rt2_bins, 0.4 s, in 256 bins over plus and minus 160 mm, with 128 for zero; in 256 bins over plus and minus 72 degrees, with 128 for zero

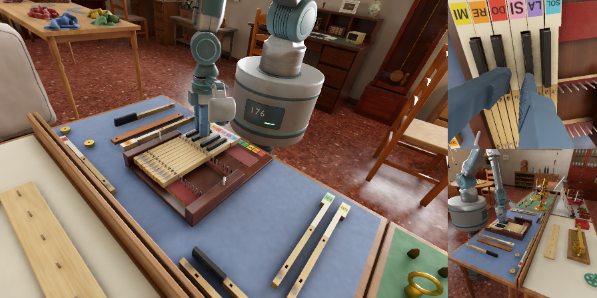R 380 -136 803, 6 7 -100, 67 74 9, 17. Base. Camera 920 119 1196, -76 -25 -60, -39 92 10

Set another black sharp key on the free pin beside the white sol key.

0 109 78 128 127 130 72 207 128 128 128
